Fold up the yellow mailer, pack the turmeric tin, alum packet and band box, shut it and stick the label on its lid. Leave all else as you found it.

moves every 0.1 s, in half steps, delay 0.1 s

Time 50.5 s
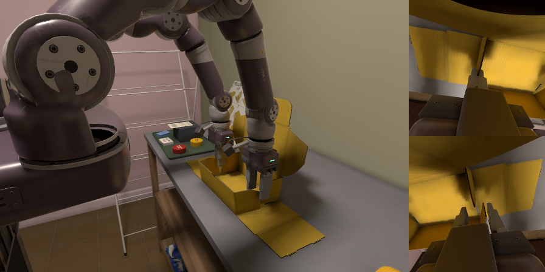C520 R537595393500600500543500410045e510476372 L514596444501600500545500410003e477481431

R500498500500500500460
R500498500500500500460
R497500500500500500463
R497500500
hold
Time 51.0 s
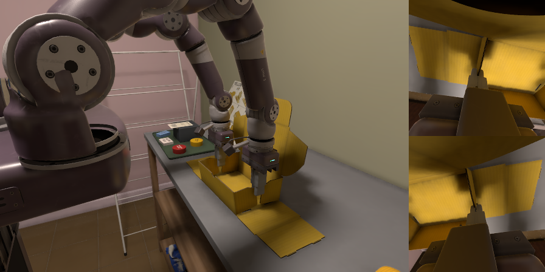C520 R537595393500600500543500410002e510476372 L514596444500600500545500410003e477481431

hold
L500498500500500500500
hold
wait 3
R499500499500500500508 L496500498500500500523
L494506497
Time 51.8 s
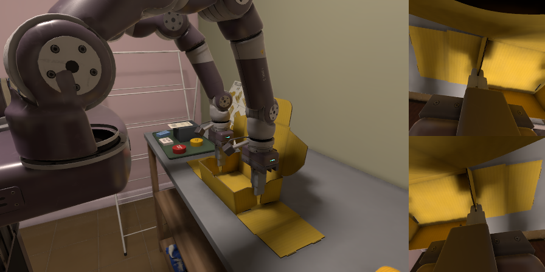C520 R537595393500600500543500410002e510476372 L514596444501600500545500410003e477480431

L494510497
hold
L493510498
hold
R500500500500500500500
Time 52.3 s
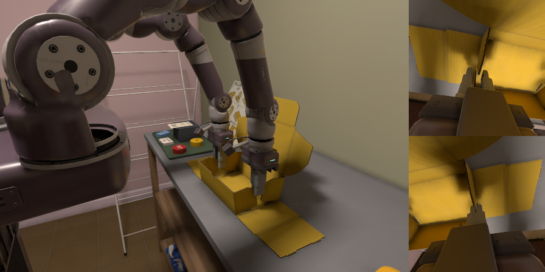C520 R537595393500600500543500410002e510476372 L513597444500600500544500410026e478481431

hold
L497490497
L499462499
L497438506500500500497
R500502500502500496500 L484434529
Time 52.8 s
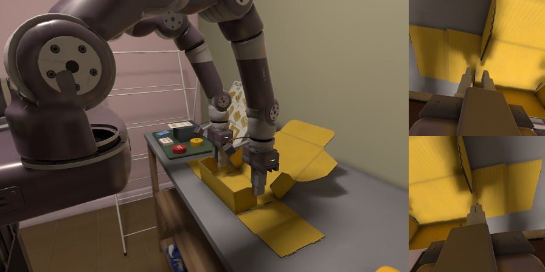C520 R537595393500600500543500410002e510476372 L513592444501600500544500410026e476475431

R501506501504500493500 L472444554499500501497
R500510503504500490500 L463466580
R500512503504500490508 L455490592501502501497
R501512501506500489500 L454508596
R504510502506500489500 L455524592500502500497
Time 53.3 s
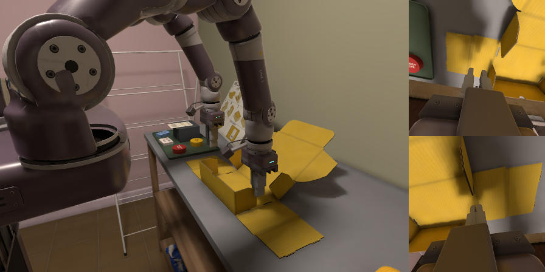C520 R537596394505600503543500410003e509477372 L505583463501600500544500410017e467470443

L458546581
L464562570501500501497
L469564557
L478552540503500500497
L488530520
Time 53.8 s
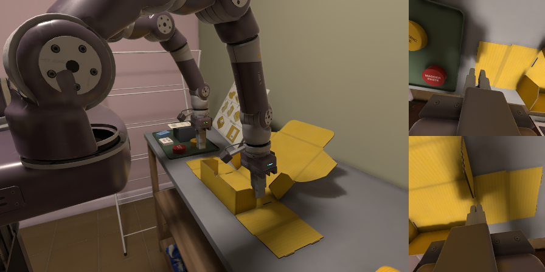C520 R538597394509600504543500410002e509477372 L495597483500600499543499410006e464484457

L496508504501500499497
L499500499
hold
L502494496
L512474489
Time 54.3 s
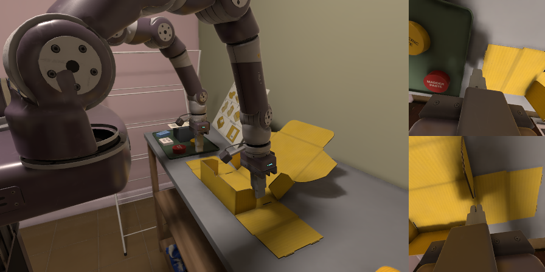C520 R538597394509599504543500410002e509477372 L494599484500600500543500410000e464485457

L523454481
L533436471
L542428463501500501508
L555436456
L562454449500502497514
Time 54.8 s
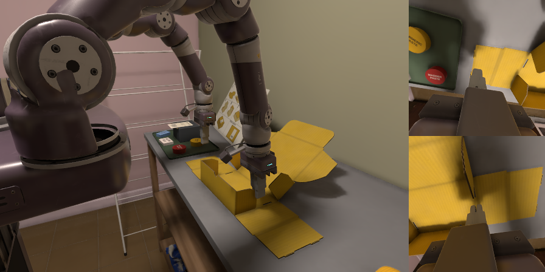C520 R538597394509599504543500410002e509477372 L503584478500600501543501410006e467474449

L569476445502502496500
L572490442502500496509
L575498440502500496500
R499500499 L574502441502500493506
L566510445502500493500
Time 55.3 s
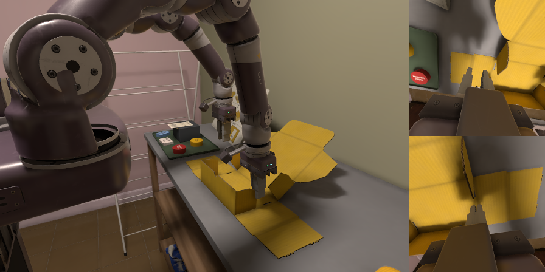C520 R538597394509600504543500410002e509477372 L523580462503600502543501410029e475477438

L556518455502500496497
L532532472
L509540492500500497500
L499526499
hold
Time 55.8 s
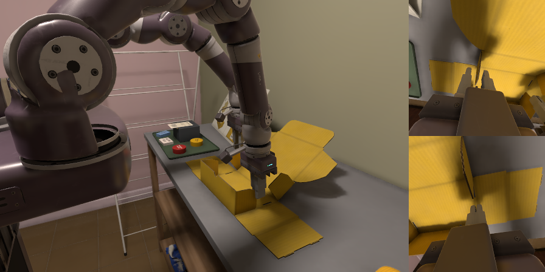C520 R538597394509600504543500410002e509477372 L533588454506600503543501410026e480485434

L497498500
L497498500500500500474
hold
hold
hold
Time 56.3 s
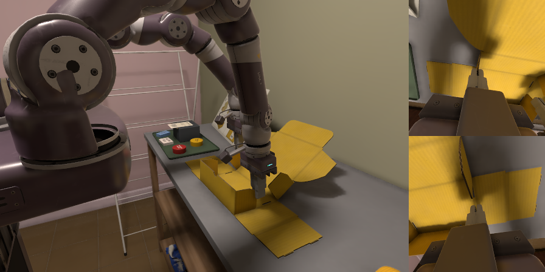C520 R538597394509599505543500410003e509477372 L533588454506600503543500410002e480485434

hold
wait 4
L497496500
hold
hold
R499500499500500500540 L497498500501500499507
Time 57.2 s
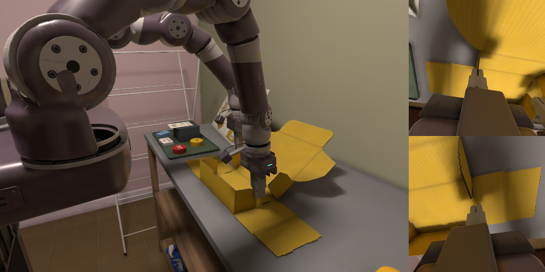C520 R538597394509599505543500410002e509477372 L533588454506600503543500410002e479485434

R499500499500500500540
R499498499500500497540
R499498499500500497540 L499498499
R497498500500500500532
hold
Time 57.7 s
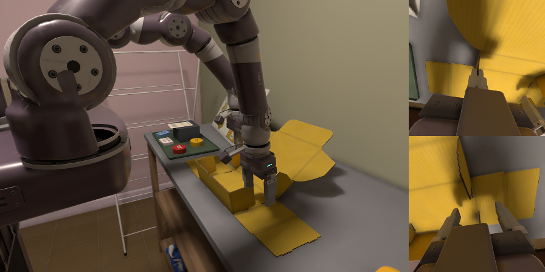C520 R538598394509599504543500410085e509477372 L533588454507600503543500410002e479485434

R500498500
hold
hold
R492508497498500504500
R480528494495500513500
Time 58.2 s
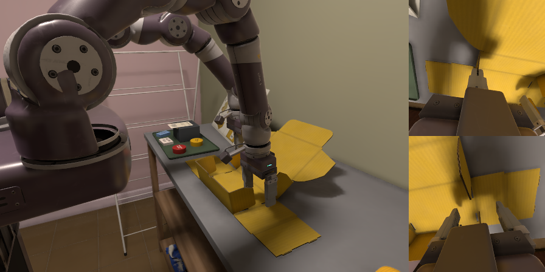C520 R537598394508600504543500410085e509478372 L533588454507600503543500410002e479485434

R479538492494500514500
R485536493496500510500
R492530497497500506500
R496528498
R499518499 L486498494
